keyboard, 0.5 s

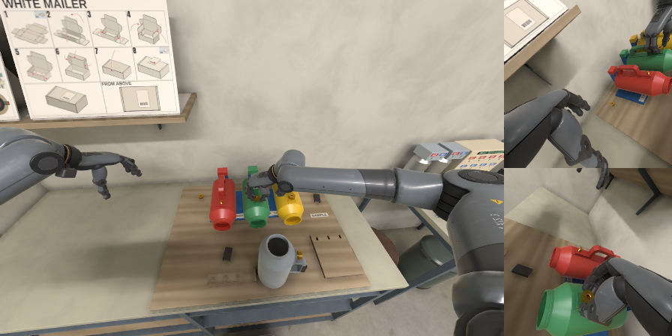R 20 529 425, 0 100 -1, -91 1 42, 20, tips 15 29 123, 25 66 124, 6 66 125, -13 40 62. L -405 386 371, -1 100 0, -35 0 -94, 87, tips 17 5 123, 28 -98 125, 6 -99 125, -17 -99 121. Base. Head -5 41. Camera 724, 0 66 75, 100 0 0

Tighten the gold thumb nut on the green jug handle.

R> w1 q44 z6 thumb 0 -2 0 index 0 3 0 middle 0 4 0
